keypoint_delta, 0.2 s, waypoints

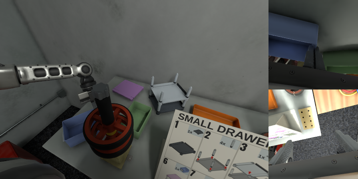R 563 167 -51, 0 100 0, 91 0 -41, 110. L -170 419 326, 24 88 -41, 85 0 52, 2. Base. Head 24 40. Camera 486, 0 64 77, 100 0 0

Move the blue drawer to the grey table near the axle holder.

R500500500 L500507500525500516478500485 B500500500
